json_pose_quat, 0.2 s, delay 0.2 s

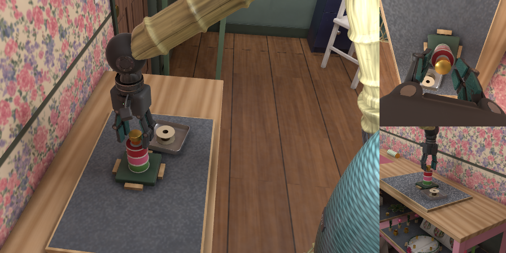R 701 -2 152, 0 0 -100, 100 1 0, 56. Camera 380 549 730, 23 -72 -66, -95 -32 2
{"arm": {"position": [0.701, -0.002, 0.152], "rotation": [0.001, -0.703, -0.712, -0.002], "gripper": 0.056}}

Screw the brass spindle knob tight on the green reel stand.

{"arm": {"position": [0.700, -0.001, 0.153], "rotation": [0.002, -0.326, -0.945, -0.002]}}
